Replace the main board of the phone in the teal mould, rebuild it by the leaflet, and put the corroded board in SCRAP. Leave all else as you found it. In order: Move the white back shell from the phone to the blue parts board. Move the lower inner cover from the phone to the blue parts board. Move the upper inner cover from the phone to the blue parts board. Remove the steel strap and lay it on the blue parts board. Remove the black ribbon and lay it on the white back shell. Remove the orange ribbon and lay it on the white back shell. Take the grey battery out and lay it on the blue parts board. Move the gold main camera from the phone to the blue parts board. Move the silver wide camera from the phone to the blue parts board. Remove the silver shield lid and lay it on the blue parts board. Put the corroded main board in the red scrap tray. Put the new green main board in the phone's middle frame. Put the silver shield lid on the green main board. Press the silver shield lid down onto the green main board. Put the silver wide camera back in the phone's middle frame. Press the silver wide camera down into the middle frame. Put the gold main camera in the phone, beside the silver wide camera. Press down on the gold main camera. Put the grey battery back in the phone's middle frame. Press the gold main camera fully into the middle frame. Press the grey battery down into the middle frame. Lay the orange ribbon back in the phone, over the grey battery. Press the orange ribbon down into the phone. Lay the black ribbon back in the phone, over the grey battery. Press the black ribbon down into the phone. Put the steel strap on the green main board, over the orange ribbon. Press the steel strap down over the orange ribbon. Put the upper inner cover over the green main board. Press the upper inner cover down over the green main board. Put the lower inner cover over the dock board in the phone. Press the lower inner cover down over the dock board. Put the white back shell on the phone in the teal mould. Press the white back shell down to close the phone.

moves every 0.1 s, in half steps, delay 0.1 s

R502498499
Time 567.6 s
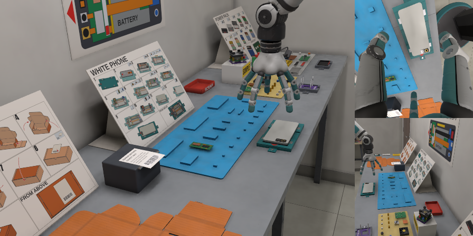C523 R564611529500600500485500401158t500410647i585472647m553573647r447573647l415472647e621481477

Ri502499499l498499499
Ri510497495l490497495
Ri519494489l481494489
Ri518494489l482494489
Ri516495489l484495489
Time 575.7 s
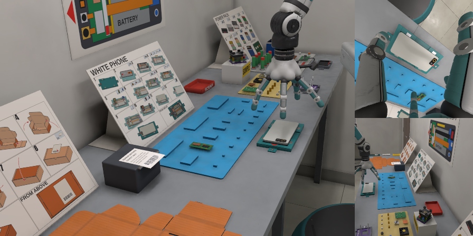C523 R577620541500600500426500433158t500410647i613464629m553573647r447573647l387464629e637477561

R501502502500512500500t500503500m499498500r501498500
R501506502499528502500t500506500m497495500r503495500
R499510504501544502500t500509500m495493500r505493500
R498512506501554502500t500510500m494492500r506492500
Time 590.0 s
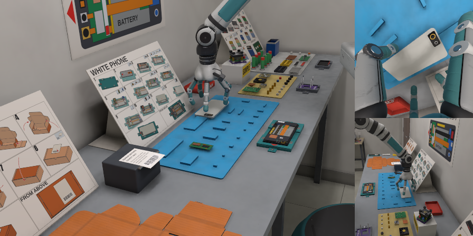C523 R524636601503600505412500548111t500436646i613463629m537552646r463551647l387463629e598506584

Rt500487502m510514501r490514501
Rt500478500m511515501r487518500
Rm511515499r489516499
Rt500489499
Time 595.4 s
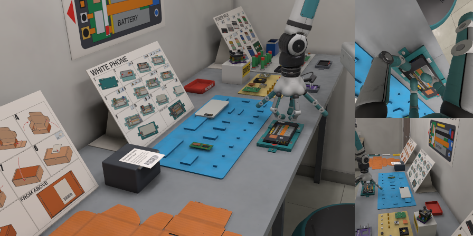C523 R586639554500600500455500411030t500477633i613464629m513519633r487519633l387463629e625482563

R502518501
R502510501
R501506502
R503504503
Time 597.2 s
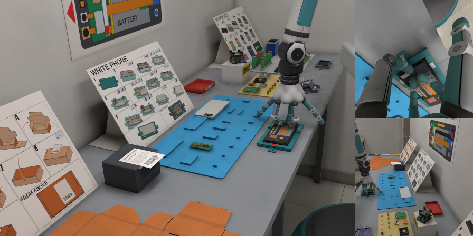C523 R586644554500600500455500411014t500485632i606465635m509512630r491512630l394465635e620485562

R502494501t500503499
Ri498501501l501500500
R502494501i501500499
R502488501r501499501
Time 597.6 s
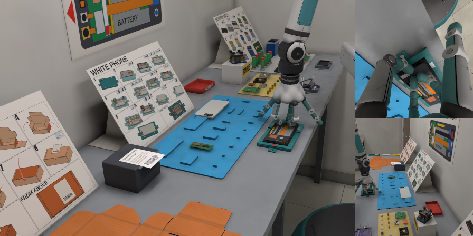C523 R586644554500600500455500411013t500485632i600467640m509512631r491512630l399467639e620485562

R501480502t500499501i511496491m500501502r500501503l490497492
R501474502r500501502l488496491
R503466503i510497492
R504456501
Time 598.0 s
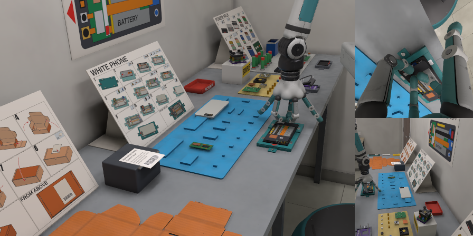C523 R586640554500600500455500411014t500486632i603466638m509513632r491512632l397466638e624483562

R502464501l495499496
R502482501i504499496l496499496
hold
Rl497499497
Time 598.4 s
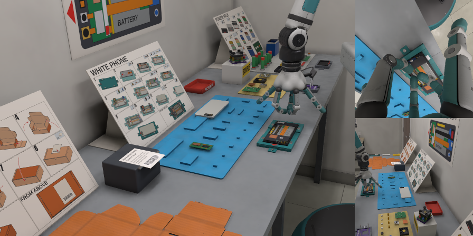C523 R587633554500600500455500411015t500485633i606466635m509513633r491513632l389464631e631479564

hold
hold
hold
hold
R498514499t500496500m502502500r498503500
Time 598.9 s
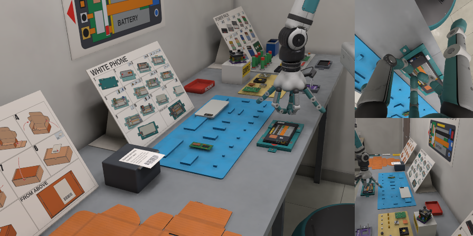C523 R587633554500600500455500411015t500485633i605466636m509513633r491513632l388464630e631479564

R497530497t500493500m504505500r496505500
R497538497t500493500m505506500r495506500
R500536500498498499500t500495500
R502526501
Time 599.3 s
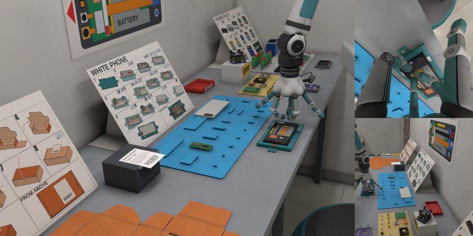C523 R586639553500600500455500411025t500479633i605466636m512517633r488516632l388464630e625482562

R501516502
R502510501
R502508501
hold
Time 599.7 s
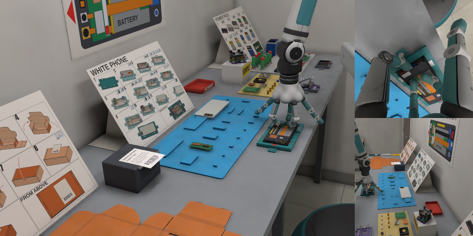C523 R586643553501600500456500410031t500477633i605466636m514519633r486519632l388464630e620485561

hold
Rr500501501
Rt500503500i507497493m499499501r501499501l499500499
Rt500505500m497497501r503497501
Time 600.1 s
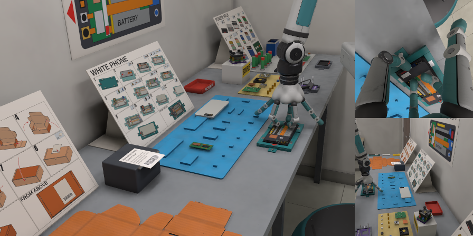C523 R586644553500600499456500410030t500477633i605466636m514519632r486518632l388464630e620486561

Rt500505500
Rt500505500m497496501r503497501
R503502503t500500499m499500500r501500500
Rt500502498i503499497m499498499r501498499l500499500
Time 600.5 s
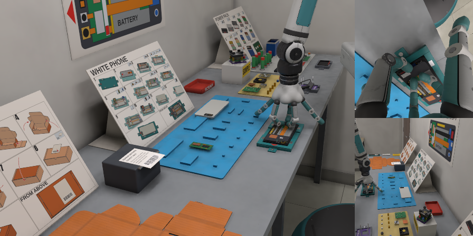C523 R585644553500600499456499410021t500483633i608464634m511515632r489515632l389464631e620485561

Rt500502498i501500499m499498499r501498499l502501502
Rt500503499i500501501l503501503
Ri499501501l504501503
Rl504501503
Ri499500501
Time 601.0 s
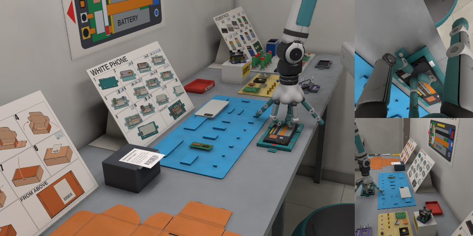C523 R586644553500600499456500410017t500484632i606466635m510513631r490514631l393465634e619486561

R502498501i498501502l504502503
Rl504502503
R502496501i499500500l504502503
R503494503l504501502
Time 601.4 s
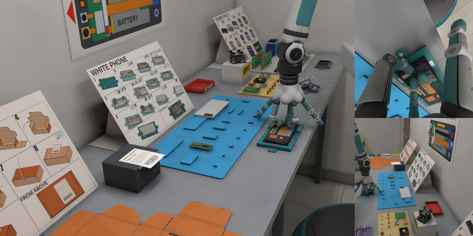C523 R586644553500600499456500410016t500485631i605466636m510513631r490513631l397467637e620486561

R503494503m499500500
R501494502r501499500l502500501
R502490501t500499501i511496490m500501501r499501501l487496490
R502486501t500501500i510497492m500499500r501500500l490497493
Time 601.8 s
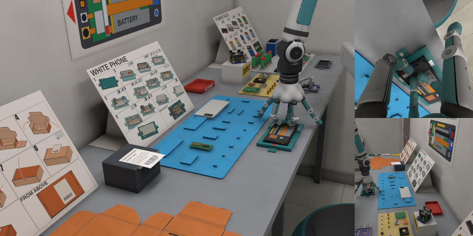C523 R586643553500600499456500410016t500485631i601467639m509513631r490513631l400468639e620485562

R502478501i507498494l496499497
R501468502i502500498r501499500l505501504
R501460502t500499501i505499495m500500501r500499501l496498496
R502458501l494498495
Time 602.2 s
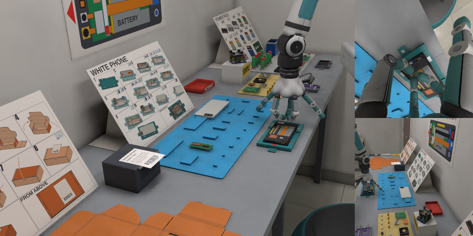C523 R586637553500600499456500410015t500486631i608465634m509513631r491513632l394466635e625482562

R502474501
Rt500499501
hold
R501498502
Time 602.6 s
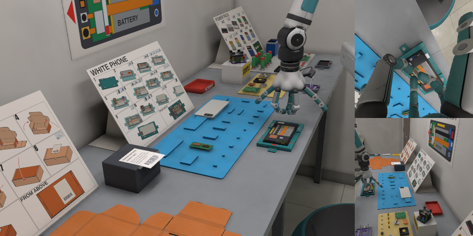C523 R586633553500600500455500410016t500484632i613464629m510513633r491513633l388463629e631479564

hold
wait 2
Rt500497500m502503500r498503500
Rt500493500m504505500r496506500
Rt500490500m505508500r494508500
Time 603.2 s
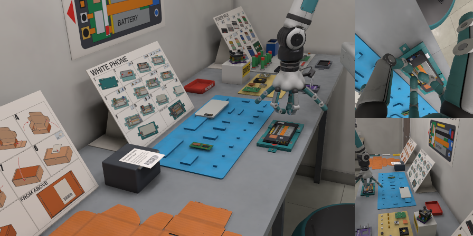C523 R586633553500600500456500410019t500483633i613464629m510514632r490514632l388463629e631479564

Rt500492500m505507500r495507500
Rt500495500
hold
hold
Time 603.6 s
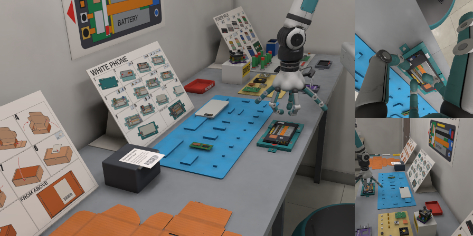C523 R586633553500600500456500410037t500473633i613464629m516522632r484521632l388463629e631479564

hold
R502506501
R504520499
R505530497
R503532497
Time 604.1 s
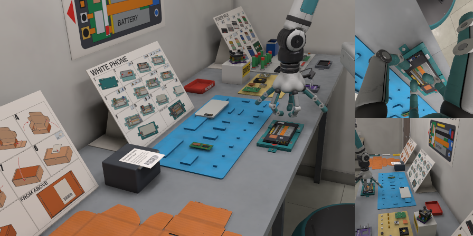C523 R586635553500600500456500410038t500473633i613464629m516522632r484522632l388463629e629480563

R502530499
R502526501
R502518501
R502510501
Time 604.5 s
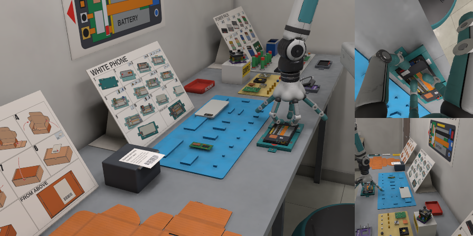C523 R586642553501600500456500410038t500473633i613464629m516522632r484522632l388463629e622484561

R501506502
R501504502
R502502501
hold
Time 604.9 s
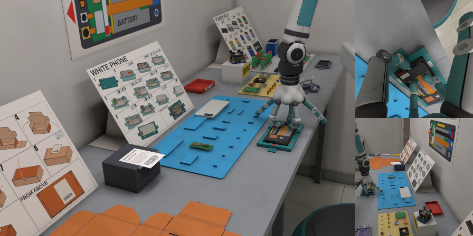C523 R586644553500600499456500410038t500473633i613464629m516522632r484522632l388463629e620486561

R504500501
Rr500501501
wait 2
Rt500504500m498498500r502498501
R502500501t500507500m496495500r504495500
Rt500510500m494492500r506493500
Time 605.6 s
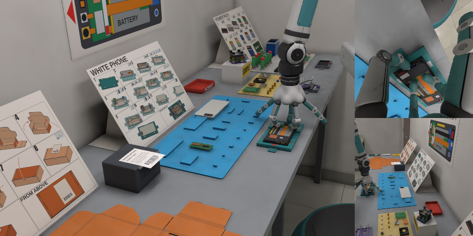C523 R586644552500600499456500410035t500475633i613464629m515521633r484521632l388463629e620486561

Rt500500499m500499500r501500500
Rt500501498i497500502m499499498r501499499l503501503
Ri496501504l506502505
Rt500503499i495501504m498497499r501498499l506502505
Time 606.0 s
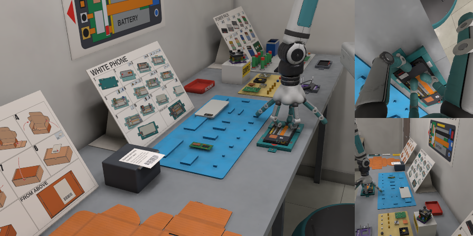C523 R586644552500600499456500410027t500479631i611464630m513518632r488517632l388464630e620486561

R500498500i495502504l506502505
Ri494502505l506502505
R500498500t500501500m499499499r500499500l506502504
Ri497501503l503501502
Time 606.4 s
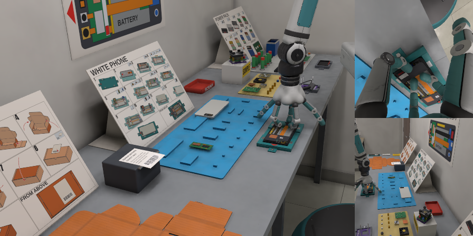C523 R586644552500600500456500410024t500481631i606466635m513516632r488516631l396466637e619486560

Ri496501503
Rm498500500l501500500
Rl501500500
hold
Rl499500500
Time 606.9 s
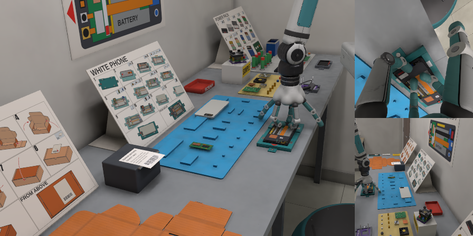C523 R586644552500600500456500410024t500481631i602467638m513516632r488516631l400467639e619486560

Rr501499500
hold
Rl501500501
R499498502i499501501m498499499
R499496502t500501499
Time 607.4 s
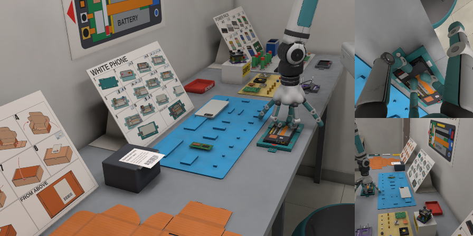C523 R586644552500600499456500410023t500481631i601467638m513516632r489516632l399467639e620486560

Ri498501501
R502494501t500501500
R504494501l499500499
R504494501i501499499
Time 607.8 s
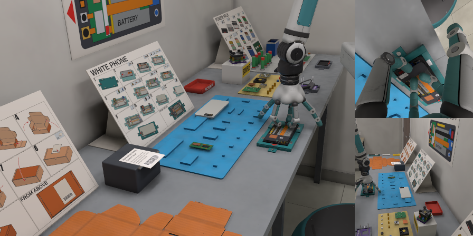C523 R586643552500600499456500410023t500481631i599468640m512516632r489516632l399467639e620485561

R501490502i502499499
R501482502
R502474501
R502466501
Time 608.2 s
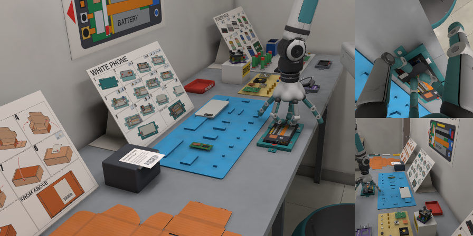C523 R586641552500600499455500410023t500481632i601467638m512516632r489516632l398467638e622484561

R502458501
R503462503
R503480503
hold
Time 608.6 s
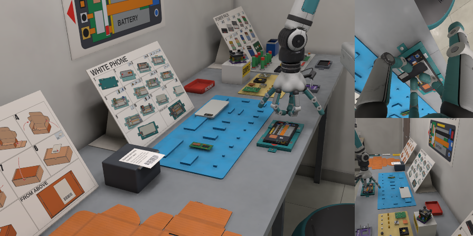C523 R586633552500600499456500410023t500481632i601467638m512516632r489516632l398467638e630480563

hold
hold
R502498501
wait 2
R493498523
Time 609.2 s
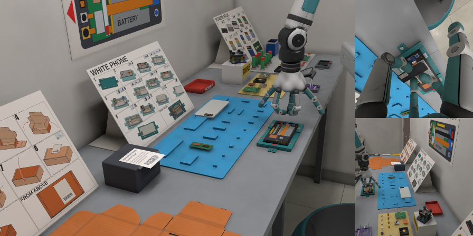C523 R586633552500600500456500410023t500481632i601467638m512516632r489516632l398467638e631480563

R484498549502502501500
R474498574
R467498592
R460500607499502502500
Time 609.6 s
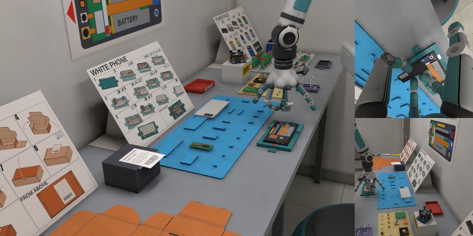C523 R581633564500600500455500411023t500481632i601467638m512516632r489516632l398467638e629480567

R458500615l501500500
R457498619502502501500t500502499i499500501m499499499l502501501
R457498621i498501501r501498499
R457498621502502501500l502501502
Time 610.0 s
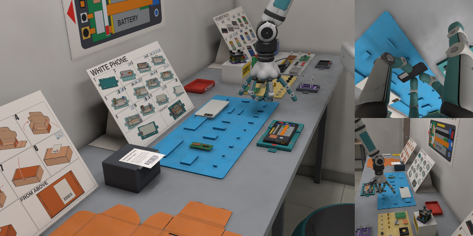C523 R572633589500600499454499411022t500481632i601467639m511516632r489516632l400467639e624482578

R458502617
R464514604502502501500i498500501l502500501
R472528583
R484542549502502501500
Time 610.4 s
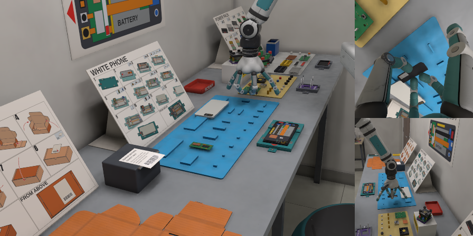C523 R563635613500600499452499412022t500481632i599468640m511516632r489516632l402468640e618488590

R492548519
R499536504
R502522501i501500500m499499500r500499500l499500500
R502512501i502500499l498500499
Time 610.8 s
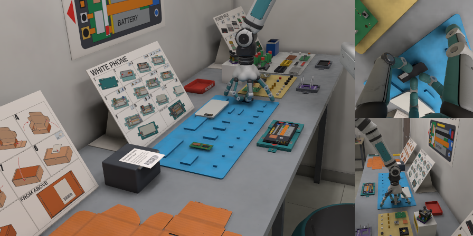C523 R561644617500600500452500412022t500481632i598468640m511516632r489516632l402468640e611495595

R502508499i503500498l498500499
Rr501499499l498500499
hold
hold
hold
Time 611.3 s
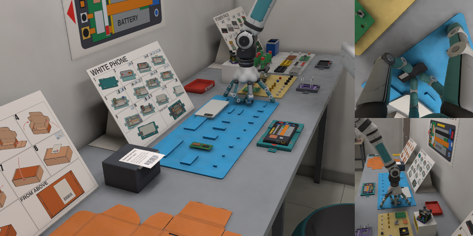C523 R561646617500600500452500412022t500482632i601468639m511516632r489516632l399467639e610496596

R500500500
R501500498
hold
hold
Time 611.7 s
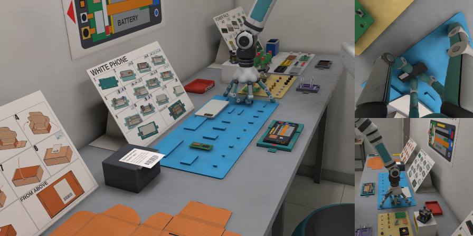C523 R561646617500600500452500412022t500482632i601468638m511516632r489516632l399467639e610496596

hold
Rt500501500i501499499m500499499r500499499l499499499
Rt500497501i506498496m501501500r499501500l494498496
Rt500494501i509497494m503504500r497504500l490497492
Rt500493501i509497493m504505501r496505501l490497492
Rt500493502i507498494l495498495
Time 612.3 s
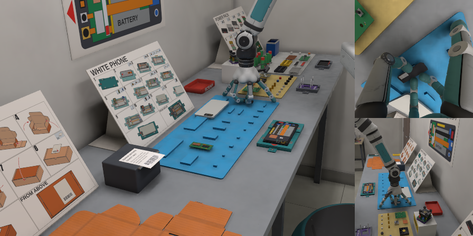C523 R561646617500600500452500412024t500480631i606466635m512517632r488517632l393465635e610496596

hold
Rt500499500l498499498
hold
R502496501l499500499
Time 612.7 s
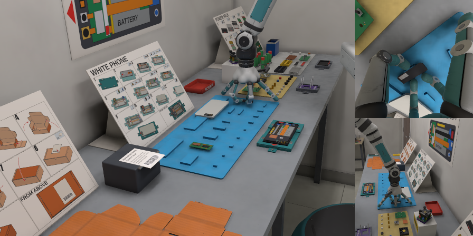C523 R561646617500600500452500412036t500474633i613464629m515521633r485521633l388463630e610496596

R502490501
R502482501
R502476501
R502478499
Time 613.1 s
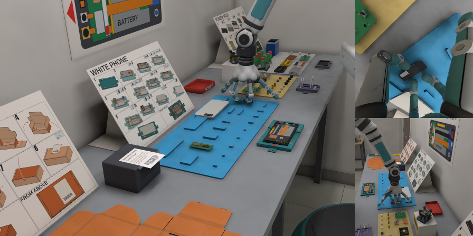C523 R561643617500600500452500412036t500474633i613464629m515521633r485521633l388464629e611495595

hold
R502498501
hold
hold
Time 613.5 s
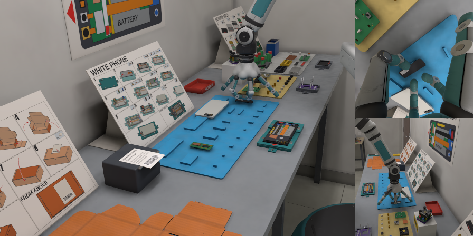C523 R561641617500600500452500412036t500474633i613464629m515521633r485521633l387464629e613493595

R502476499500502500500t500497500m502503500r498503500
R502454492500508500500t500494500m504505500r496505500
R505454470500530500500t500491504m506507504r495507504
R506468450500552500500r496506504
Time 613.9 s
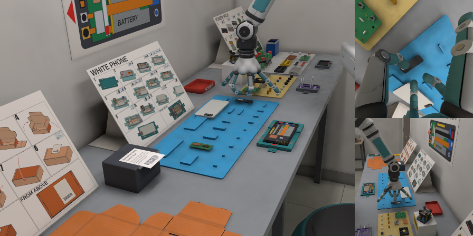C523 R561635615500600500447500415043t500470633i613464629m517524633r483524633l387464629e616491593

R508484438500564500500
R507494431500570500500
R508498429498572499500m500501500
R510498430498572499500
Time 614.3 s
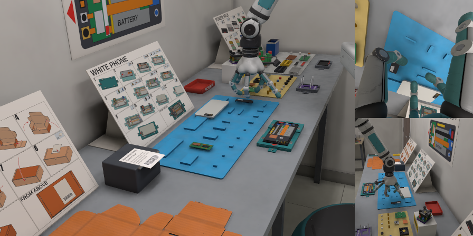C523 R563633601500600501413500451054t500465637i613464629m521528637r480529637l387464629e619487586

R509496432499574502500
R510498430499574502500
R510498430498572499500
R510498430498572499500
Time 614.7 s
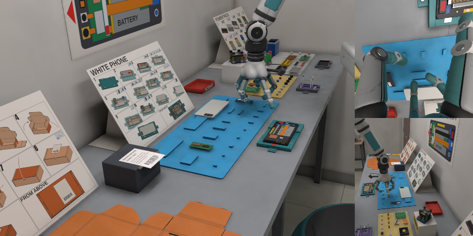C523 R565632585500600501400500505055t500465637i613464629m521529637r480529637l387464629e620485578

R507498431498574499500
R507498431498574499500
R509498432498572501500
R510498430499572502500
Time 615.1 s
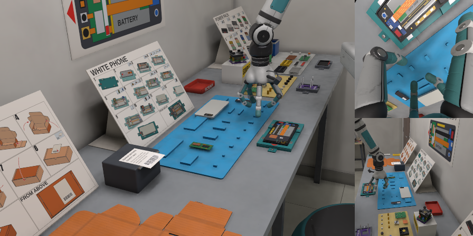C523 R566632570500600500418500557055t500465637i613464629m521529637r480529637l387464629e621484571

R510498430500574500500
R509498432498574499500
R509498432498572499500
R509496432498572501500
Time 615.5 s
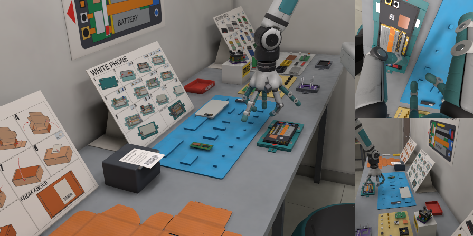C523 R568632554500600501460500592055t500465637i613464629m521529637r480529637l387464629e622484564

R510496430498574501500
R509498432498572499500
R508498436500568500500
R507498442500562500500
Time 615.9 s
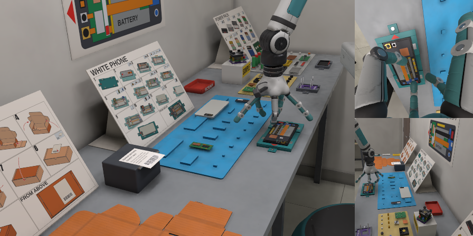C523 R569632538500600500514500599055t500465637i613464629m521529637r480529637l387464629e623484557

R507502456498548499500
R506506471498534499500
R504504487499518502500
R503500497
